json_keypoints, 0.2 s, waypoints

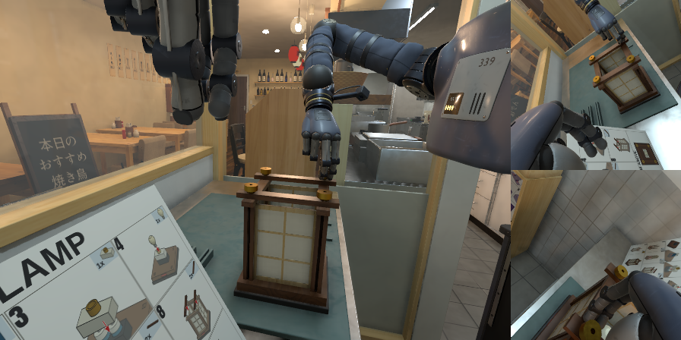R 357 -44 239, 1 0 -100, 1 100 0, 18, tips 15 28 124, 24 60 125, 6 61 125, -10 43 56, -22 42 51. L 521 370 384, 0 0 -100, 0 100 0, 20, tips 15 -29 124, 24 -65 125, 6 -64 125, -10 -40 66, -21 -39 60. Base. Camera 482 520 380, 4 -97 -24, -100 -5 2
{"right": {"points": [356.6, -43.9, 359.4, 357.0, -62.5, 239.3, 357.5, -24.7, 239.4], "thumb": [15.0, 27.9, 124.4], "index": [23.6, 60.4, 125.4], "middle": [6.1, 61.0, 125.1], "ring": [-10.2, 42.8, 55.9], "little": [-22.1, 41.9, 51.1]}, "left": {"points": [521.4, 370.0, 503.5, 521.3, 389.9, 383.5, 521.2, 349.7, 383.6], "thumb": [14.8, -29.2, 124.1], "index": [23.6, -64.6, 125.2], "middle": [6.5, -64.2, 125.1], "ring": [-9.8, -40.3, 66.1], "little": [-21.4, -39.1, 59.6]}, "base": [0.0, 0.0, 0.000]}

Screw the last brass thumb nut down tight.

{"right": {"points": [356.4, -43.4, 359.2, 356.1, -54.6, 239.2, 357.8, -31.9, 239.2], "thumb": [17.0, 39.1, 122.3], "index": [22.5, 55.3, 124.4], "middle": [6.0, 55.0, 123.1], "ring": [-10.8, 43.4, 55.8], "little": [-21.5, 41.1, 51.4]}, "left": {"points": [521.0, 369.7, 503.8, 521.0, 389.8, 383.8, 520.9, 349.3, 383.9], "thumb": [14.7, -29.1, 124.5], "index": [23.3, -64.5, 125.7], "middle": [6.5, -64.1, 125.1], "ring": [-9.9, -40.2, 65.3], "little": [-20.8, -39.2, 59.1]}, "base": [-0.1, 0.0, 0.000]}
